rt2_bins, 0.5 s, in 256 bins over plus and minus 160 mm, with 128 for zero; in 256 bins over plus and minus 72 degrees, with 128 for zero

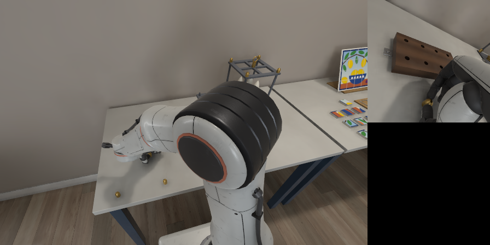R 532 174 826, 5 -2 -100, 86 -50 5, 3, tips 24 48 154, 26 82 156, 9 62 104, -14 57 93, -30 55 84. Base. Head -14 43. Camera 21 137 1496, 71 -18 -68, -25 -97 0

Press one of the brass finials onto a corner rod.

0 134 115 165 128 128 128 255 128 132 126 128 124 127 128 128 123 128 129 123 129 128 124 128 128 128 128 128
